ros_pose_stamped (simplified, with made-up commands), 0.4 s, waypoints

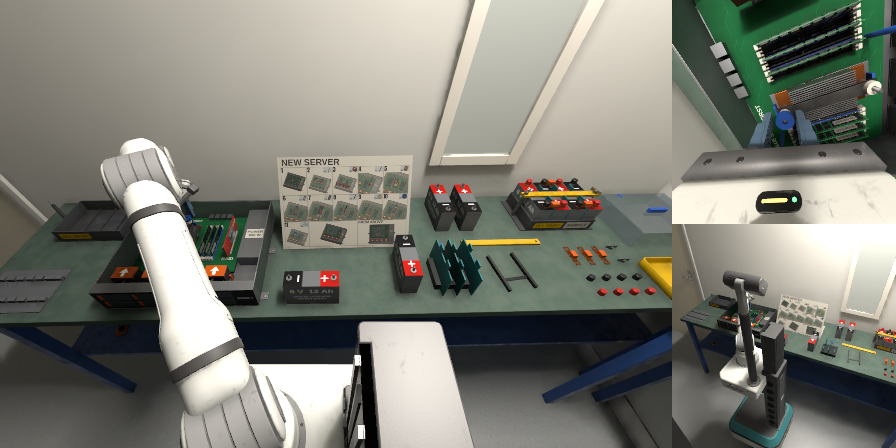R 426 -601 77, 0 1 -100, 23 97 1, 32. Base. Head -90 46. Camera -76 69 737, 0 -70 -72, -100 0 0
pose: {position: {x: 0.4262, y: -0.6006, z: 0.0774}, orientation: {x: 0.114, y: 0.994, z: 0.003, w: 0.001}}
gripper: {position: 0.0324}
base: {forward: 0.0000, left: 0.0000, turn_left: 0.000}
head: {pan: -1.569, tilt: 0.800}

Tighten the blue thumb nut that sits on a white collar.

pose: {position: {x: 0.4263, y: -0.6007, z: 0.0781}, orientation: {x: -0.375, y: 0.927, z: 0.002, w: 0.003}}
